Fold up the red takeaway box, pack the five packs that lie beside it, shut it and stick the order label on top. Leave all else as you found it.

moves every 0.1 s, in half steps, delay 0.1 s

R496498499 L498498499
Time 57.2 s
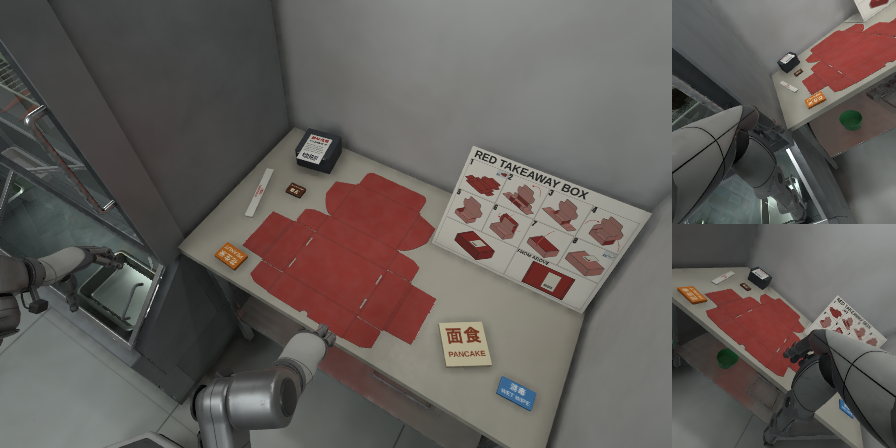C555 R480702311500600500543500590104t509490633i525612635m507613635r489613631e461691210 L361709358500600500457500410104t509510633i525388635m507387635r489387631e288719324

Li499500500m500502500
Li497500500m499521498r499511501
Li494500500m498547484r499545493
Li493500500m500557458r500562468
Lm502539455r501551444
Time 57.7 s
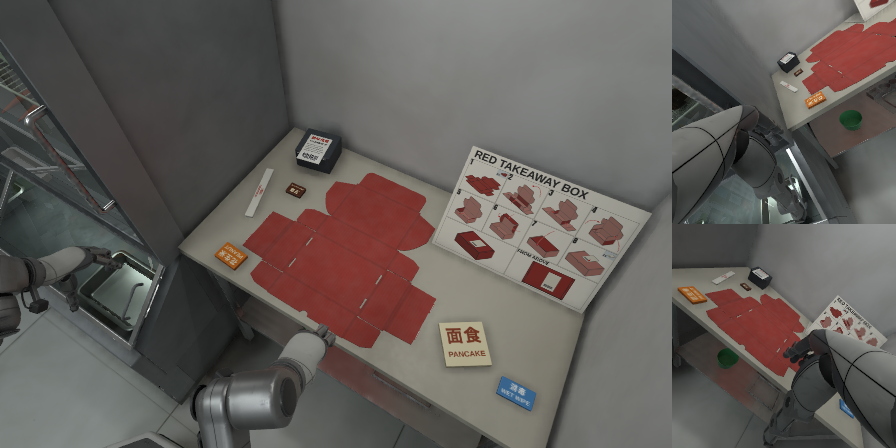C555 R480703311500600500543500590104t509490633i525612635m507613635r489613631e461691210 L361709358500600500457500410087t509510633i520388635m505427625r487421628e288719324

Lm502515470r502522452
Lm501503488
Lm500501494r500499492
Lm500500495
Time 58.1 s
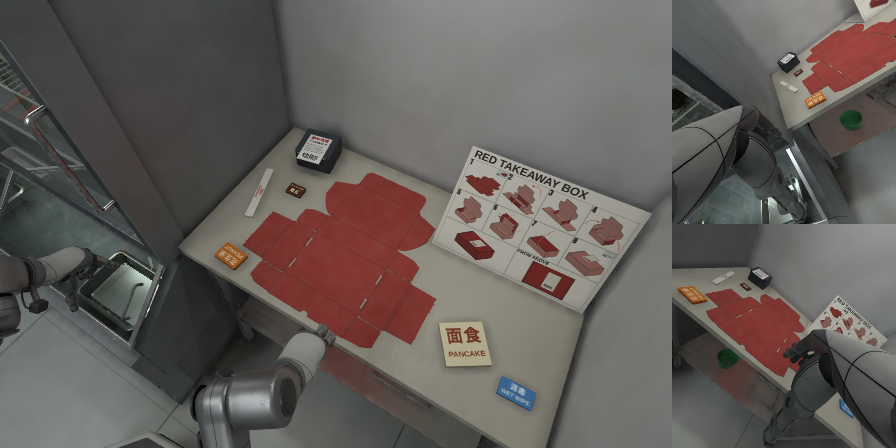C555 R480703311500600500543500590104t509490633i525612635m507613635r489613631e461691210 L361709358500600500457500410073t509510633i517389635m507453584r489457573e288719324

Ri499500500m500498500
Ri497500500m499479498r500489501
Ri494500500m498453484r499455493
Ri493500499m500443458r499438468
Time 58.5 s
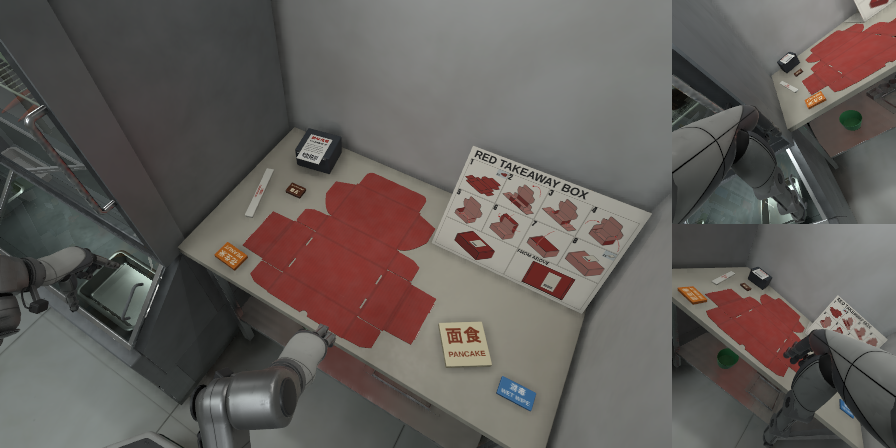C555 R480703311500600500543500590098t509490633i523612635m506597634r489604632e461691210 L361709358500600500457500410073t509510633i517389635m507453580r489456571e288719324

Rm501461455r500450443
Rm502485470r500479452
Rm501497488r501496479
Rm500499493r501500493
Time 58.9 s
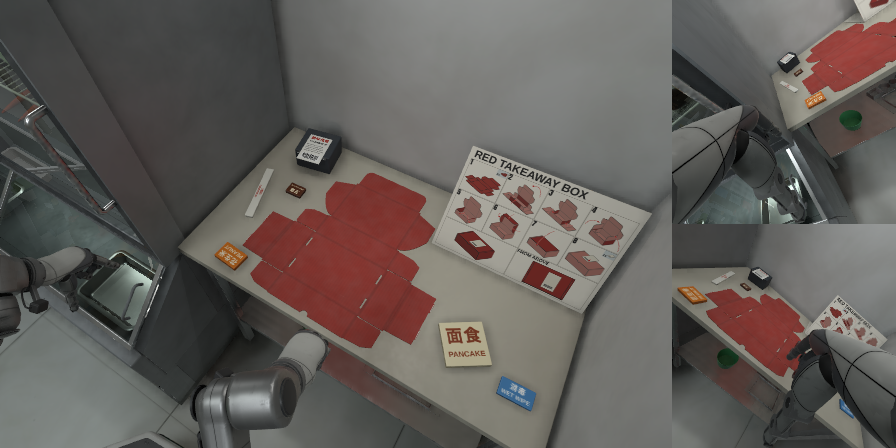C555 R480703311500600500543500590074t509490633i517612634m506547586r488544575e461691210 L361709358500600500457500410073t509510633i517389635m507453580r489456571e288719324

Rm500500495r501500497
hold
hold
hold
R456514511502504499500t501503501i500493502 L508522515501516498500t501497501i500502501
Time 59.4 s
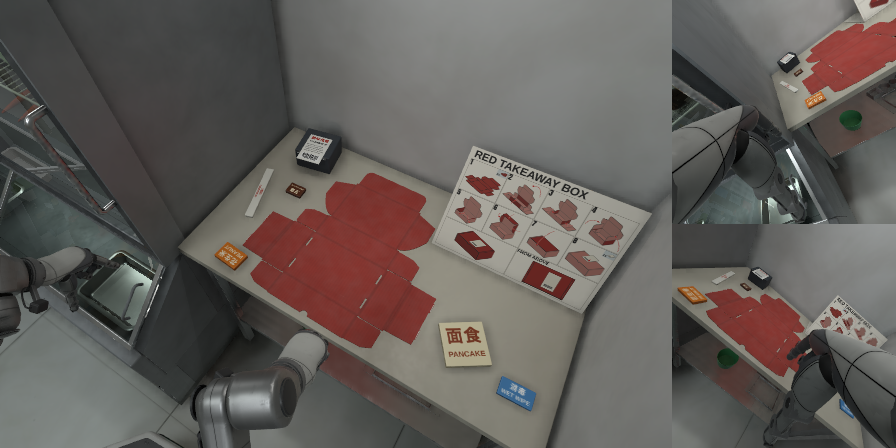C555 R480703311500600500543500590074t509490633i517612634m507547580r489543572e461691210 L361709358500600500457500410073t509510633i517389635m507453580r489456571e288719324

R413532522505506497500t501507501i500490502 L521546530503530497500t501493501i499505501
R393538527505506497500t502510501i500488501 L523556537503536497500t502490501i500508501
R395538528503506497500t502510500i500489500 L525556538503536497500t502490500i500509500
R397538528505508497500t502509499i500490496 L527556538503536495500t502491499i500509499
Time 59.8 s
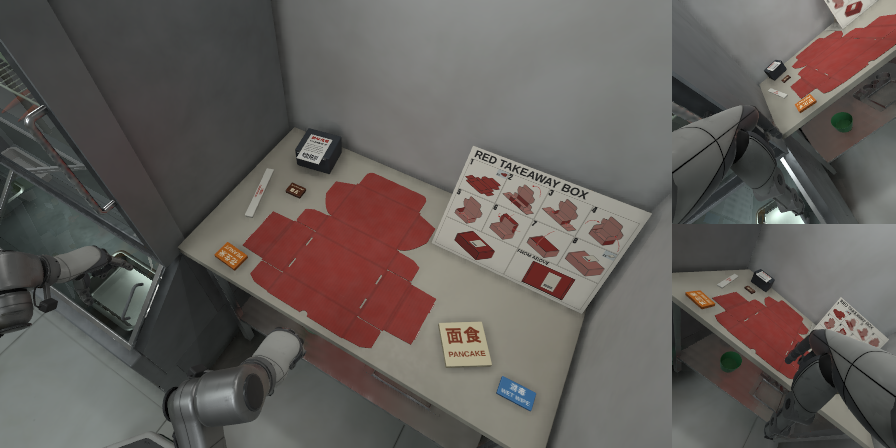C555 R463709316502600503547497588058t510499634i517599636m507547580r489543571e452702215 L365718365500600501439501421060t510501634i516397636m507453580r489456571e279717327

R398540526505508497500t502509497i500490493 L529554537503536495500t502491497i500509497
R396540526505506497500t502509494i500491491 L527554536502536494500t502491494i500510494
R396540526503506497500t502509492i499496495 L524550535502534494500t502491491i500510491
R398538526502508499500t502509491i499496495 L513532522502522494500t502491491i500509491
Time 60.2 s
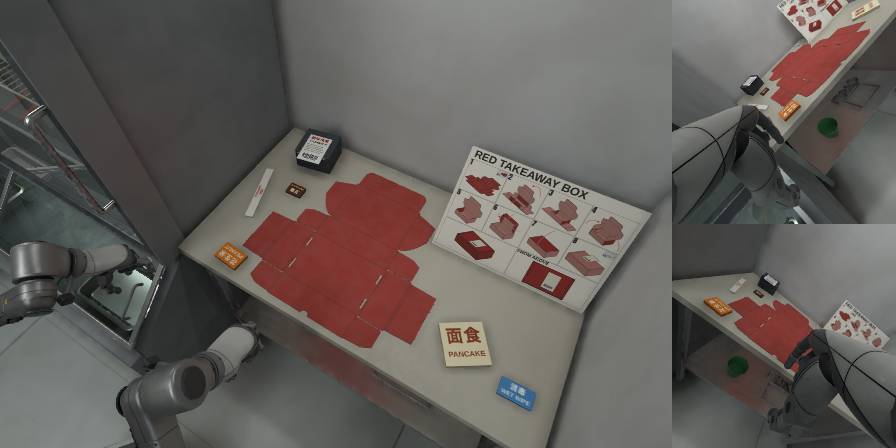C555 R441718322504600506552492585038t513512630i517586627m507547580r489543571e439713223 L372730373502600502420503440039t513488629i517411631m507453580r489456571e273714332

R398538526504508499500t501504495i500496497 Lt500495499i500503500
R398538526505506497500t501502497 Lt500487499i501511499m500500497r500500498
R398540524505506497500t500501499 Lt500501500i500502498m499500500r500500501
R400540527505506497500t500502500e430526529 Lt500501497m500500501r500500501
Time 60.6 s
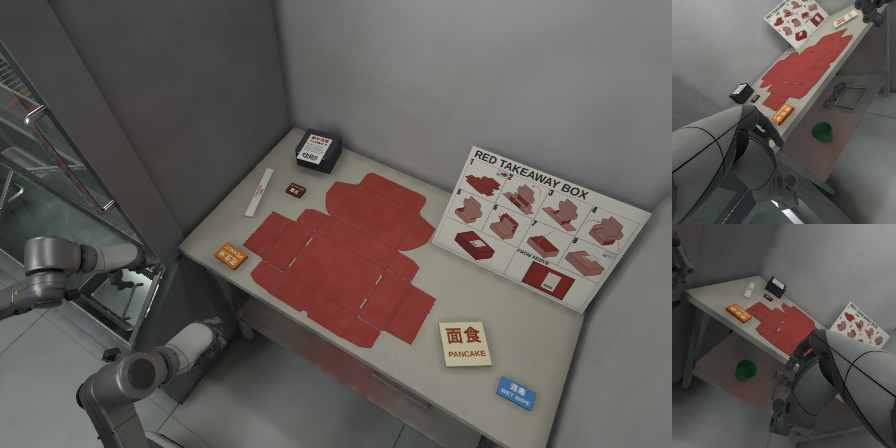C555 R420727328507599509556489582030t514518622i516582624m507547580r489543571e422722230 L373733375504600502416505445022t515477625i517423626m507453579r489456570e272714332

R406538524504506499500t499500503i500497499e439520527 Lt500503498
R440522515502504499500t500504501i501493498m500500498r500500498
Rt500499500i500501500m500500501r500500499
R499500498t500501498m500500501r500500501 L501498498
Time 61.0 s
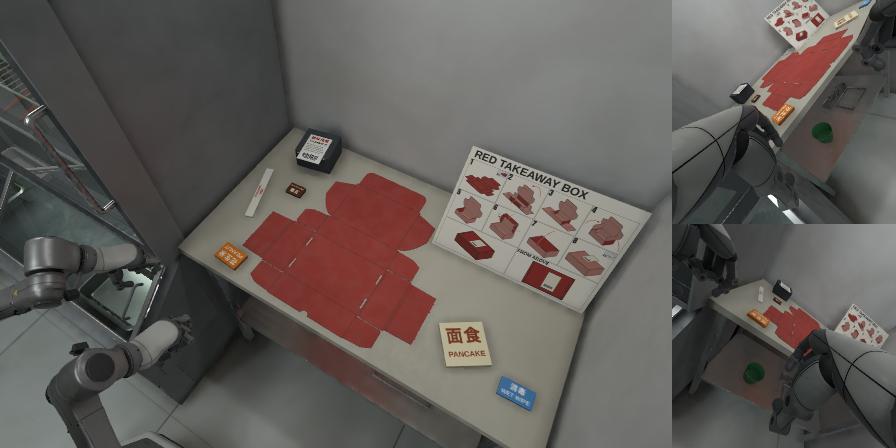C555 R403733333509599511559486579025t515520624i517577622m507547579r489543570e413725234 L373733375505600502416505445028t515480622i516419624m507453580r489456571e272714332

Rm500500501r500500501
hold
hold
hold
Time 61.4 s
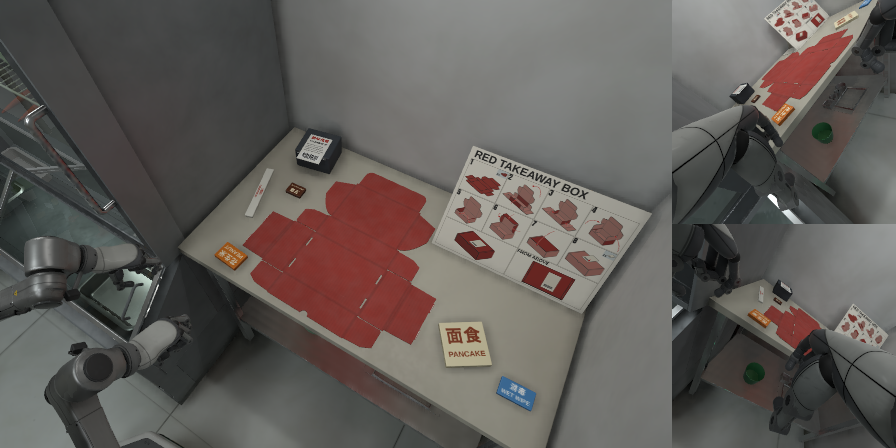C555 R404733333509599511559486579028t515520622i517581623m507547581r489543571e413725233 L373733375505600502416505445027t515480622i516419624m507453580r489456571e272714332

R501498496 L499496498
hold
hold
hold
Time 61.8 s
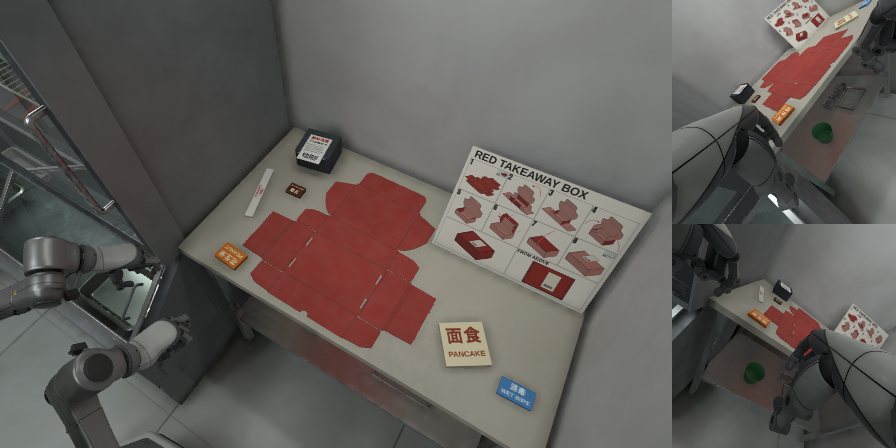C555 R404733333509599511559486579028t515520622i517581623m507547581r489543571e413725233 L373733375505600502416505445027t515480622i516419624m507453580r489456571e272714332

B502498500
B506493499
L502500499 B513486497
R504500499 B520479495
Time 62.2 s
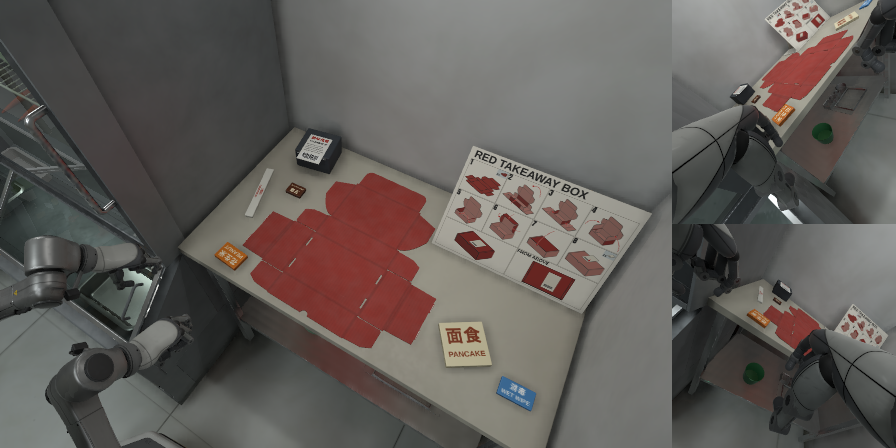C555 R406733333509599511559486579028t515520622i517581623m507547581r489543571e417725234 L375733375505600502416506445027t515480622i516419624m507453580r489456571e276714334

B527472494
B532466492
B537460491
B541456491
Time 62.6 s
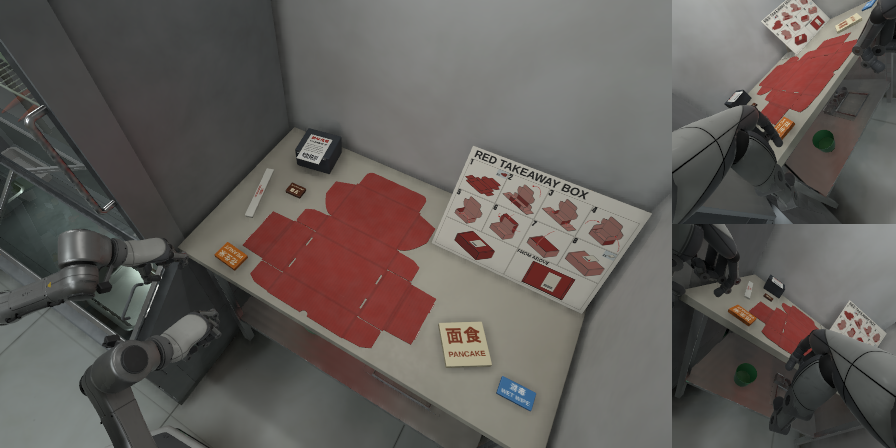C555 R425733337509599511561486578028t515520622i517581623m507547581r489543571e436725238 L396733380505600502415505447027t515480622i516419624m507453580r489456571e297714341

B544453490
B546451489
B547450489
B546450489
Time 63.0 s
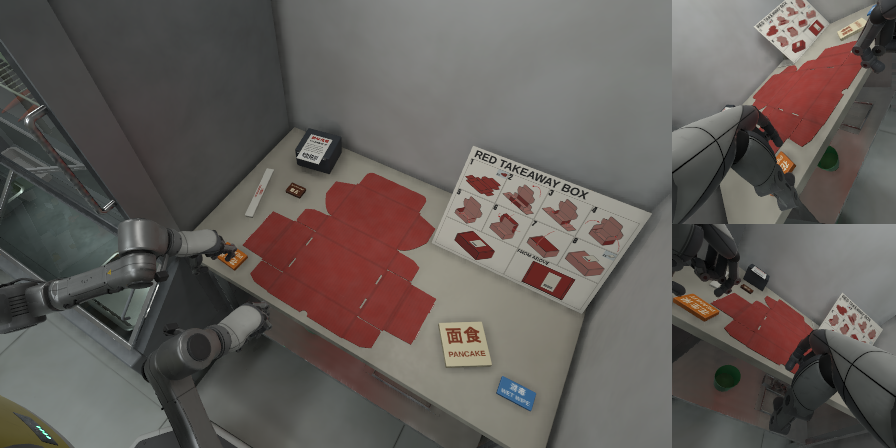C555 R455733342509599510563486576028t515520622i517581623m507547581r489543571e463725243 L427733386505600502414505450027t515480622i516419624m507453580r489456571e328714350

B545452489
B543454490
B539458491
B535463492
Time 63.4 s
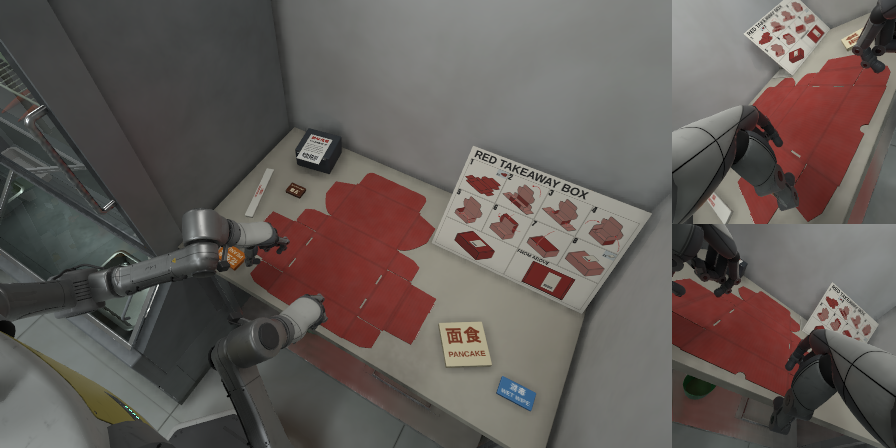C555 R486733346510599510566486574028t515520622i517581623m507547581r489543571e489725247 L459733391505600502412505453027t515480622i516419624m507453580r489456571e357714358

B530469493
R496498499500500500500 B524475495
B517481496
R494496498 B510489497
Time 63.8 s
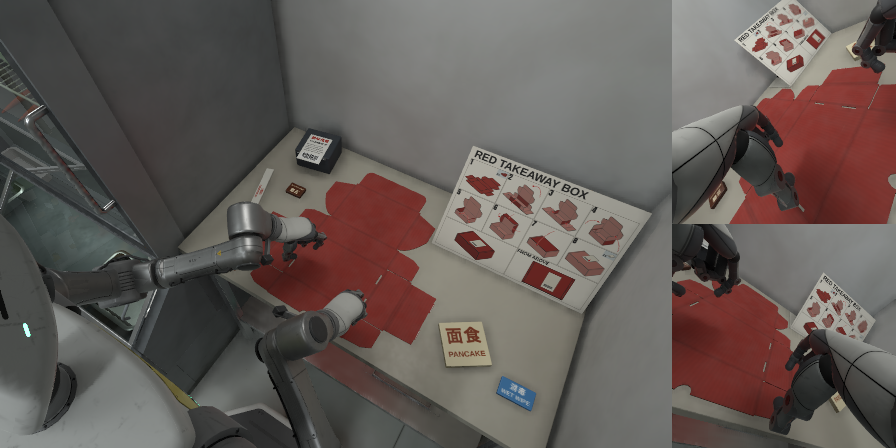C555 R504733349509599510567486573028t515520622i517581623m507547581r489543571e504725249 L478733394505600502411505454027t515480622i516419624m507453580r489456571e374714362

R494496498
hold
hold
hold
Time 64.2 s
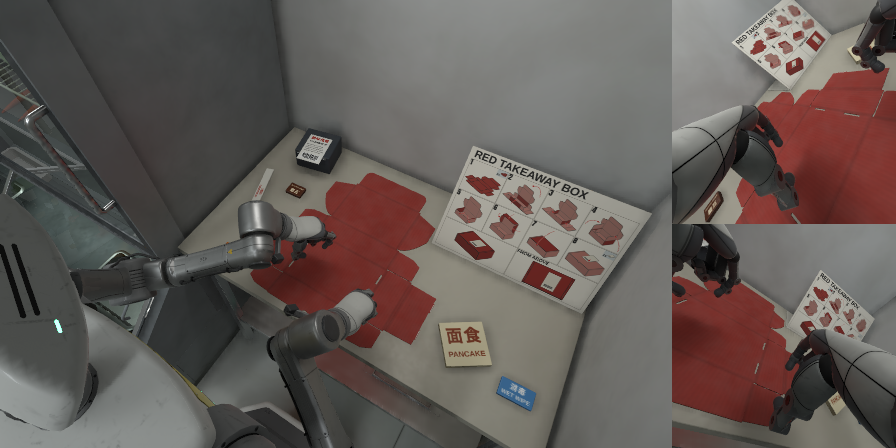C555 R506733349510599510567486572028t515520622i517581623m507547581r489543571e505725249 L480733394505600502411505455027t515480622i516419624m507453580r489456571e375714363

hold
hold
hold
hold
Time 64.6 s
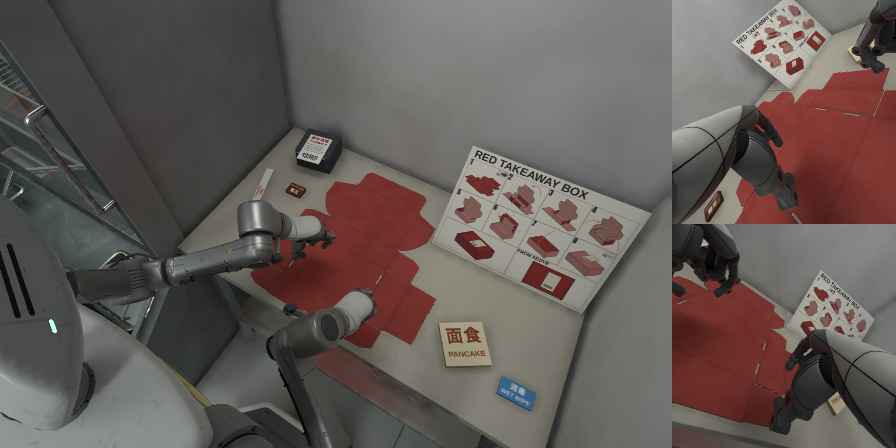C555 R507733349510599510568486572028t515520622i517581623m507547581r489543571e505725249 L481733394505600502411505455027t515480622i516419624m507453580r489456571e376714363

R470534504503514497500 L511522511500516500500
R445568512506528493500 L525546523499532502500
R431582517506534493500e418514513 L530556529499538502500
R436578516506532493500e427508518 L530556527500538500500
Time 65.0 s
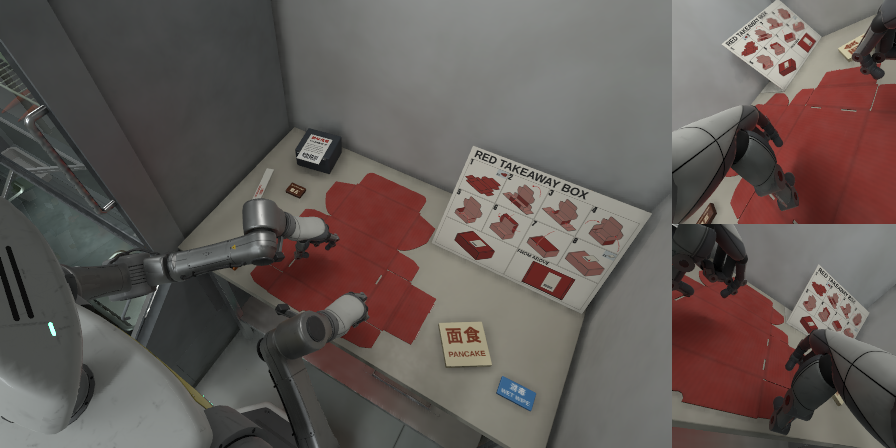C555 R499742351514598511576482562028t515520622i517582623m507547581r489543571e493727250 L484740397504600501405504468027t515480622i516419624m507453580r489456571e377710369

R459548507503520495500e453504512 L530556527501538498500
L529556524501536498500
L519550515500522500500
L507542504500508500500
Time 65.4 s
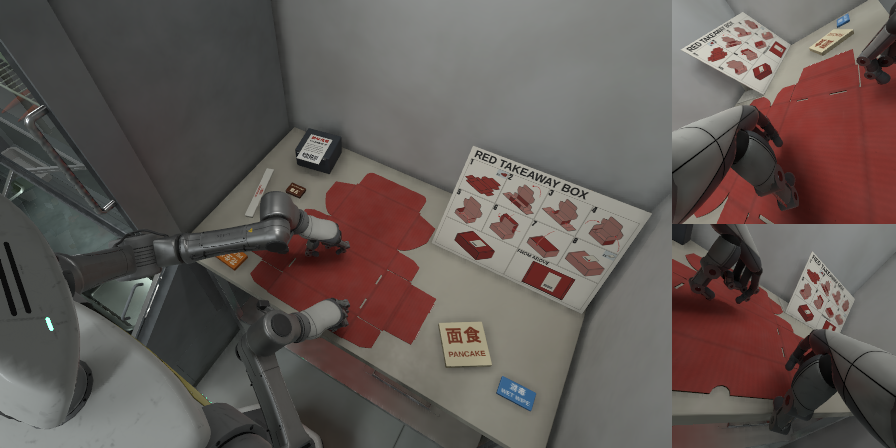C555 R492751352518598511583479552028t515520622i517582623m507547581r489543571e487727252 L490752403503600500400503494027t515480622i516419624m507453580r489456571e381705376

L501524498
hold
hold
hold
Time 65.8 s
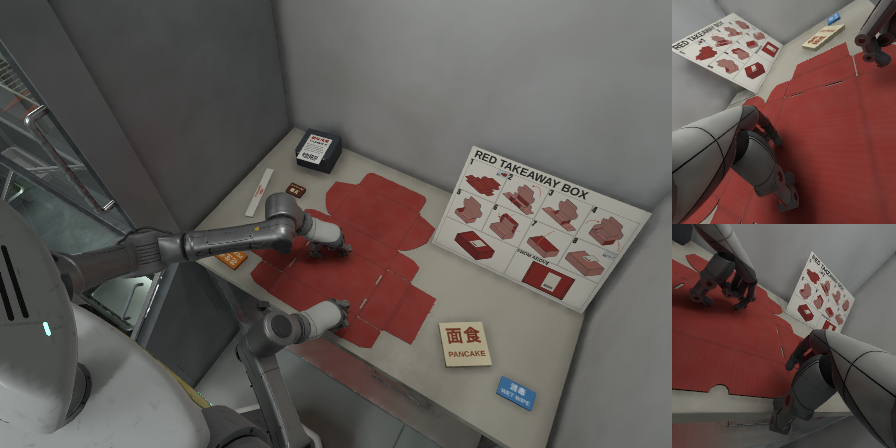C555 R492751352518598511583479552028t515520622i517582623m507547581r489543571e487727252 L491755403503600500400503496027t515480621i516419623m507453580r489456571e382705376

Lt500500502
L499514498
hold
R502500501 Lt500500503
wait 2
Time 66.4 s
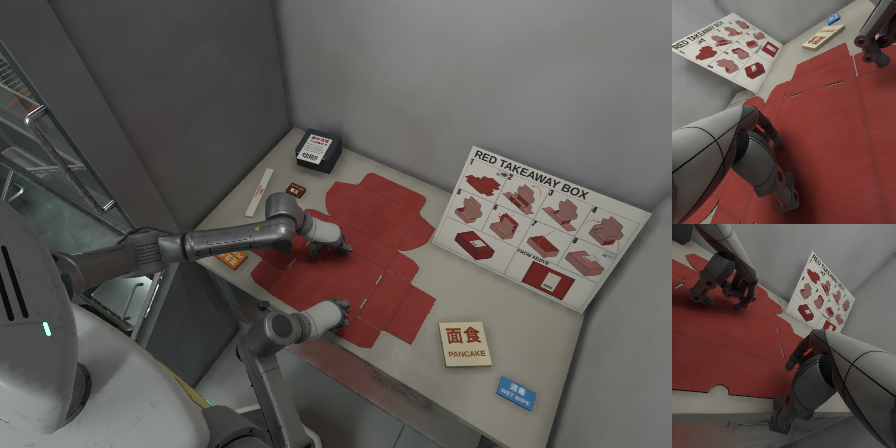C555 R492751352518598511583479552028t515520622i517582623m507547581r489543571e487727252 L491755403503600500400503496028t515480621i517419623m507453580r489456571e382705376

hold
R500510500502500499500 L499520498t500500503
R501520502 L499524498
R501520502502500499500 L499526498t500500504
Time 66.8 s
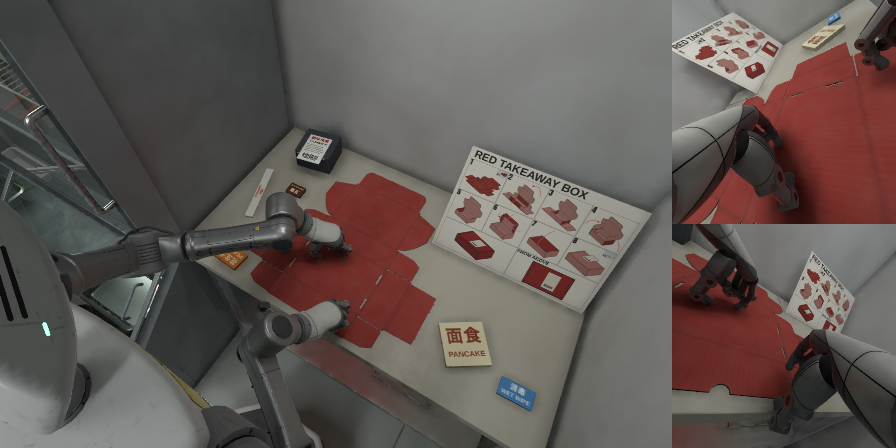C555 R492753353519598512582478552028t515520622i517582623m507547581r489543571e487727251 L491755403503600500400503496027t515480621i517419623m507453580r489456571e382705376

R503514505
R506506510
R509504513 L499526498501502498500
R509504511501500498500
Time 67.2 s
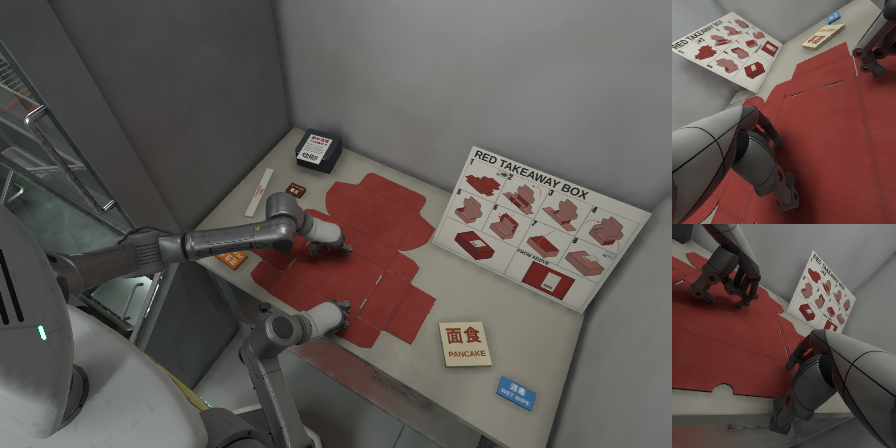C555 R493754354519597512582477552028t515520621i517582623m507547581r489543571e487727252 L491755403503600500400503496027t515480621i517419623m507453580r489456571e382704376

R508504510503502497500t500500501 L499526498501500498500
R506504508506502493500
R502502507507500489500t500503501
R501502504508500486500t501505501
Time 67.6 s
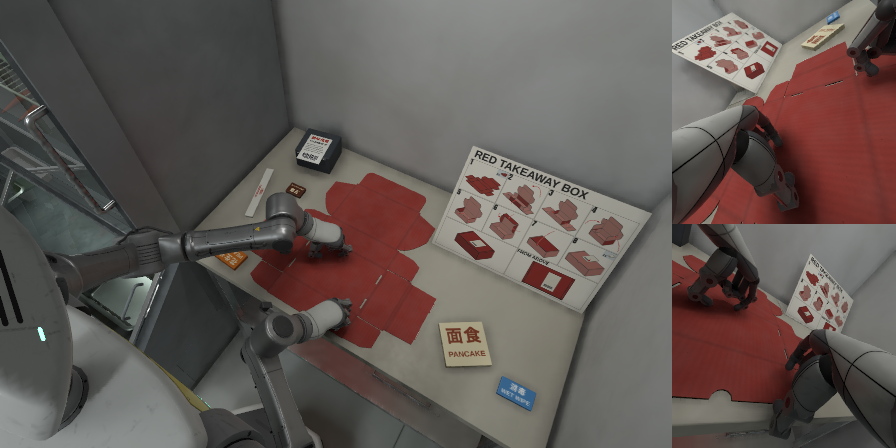C555 R494754355523596515581473551032t514516622i517582623m507547581r489543571e488727252 L491755403503600500400503496027t515480621i517419623m507453580r489456571e382704376

R501504504508500486500t501506501
R503504505507502489500t501507501
R503502505506502491500t501508501
R505498505506502491500
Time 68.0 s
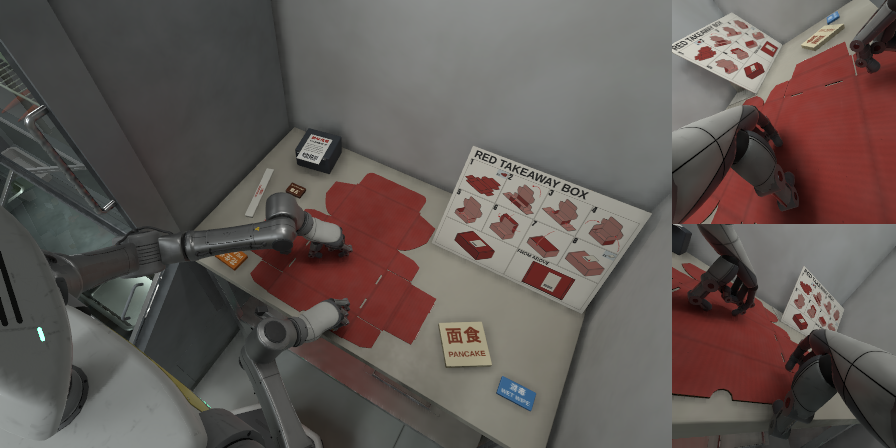C555 R494753355530594519579465550032t514516623i517582623m507547581r489543571e488727251 L491755403503600500400503496027t515480621i516419623m507453580r489456571e382704376

R505494505506502491500t502509500
R506484508507502489500t502510499e512500508
R506476510510500486500t502512499
R507468514510498484500
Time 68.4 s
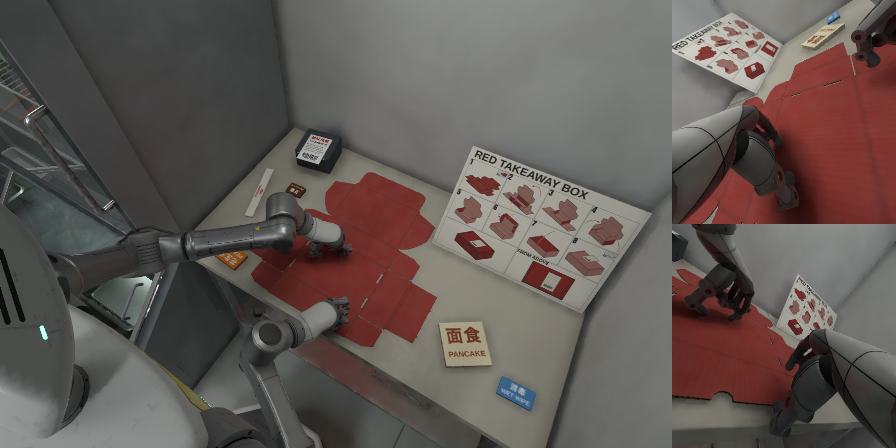C555 R494749356537590524576456548026t515522623i517582623m507547581r489543571e491727252 L491755403503600500400503496026t515479621i516419623m507453580r489456571e382705376

R507466514510494484500t500501499
R509462519509484488500t499495499
R512464526506474493500t499494500 Lt499502504
R516474531498470499500
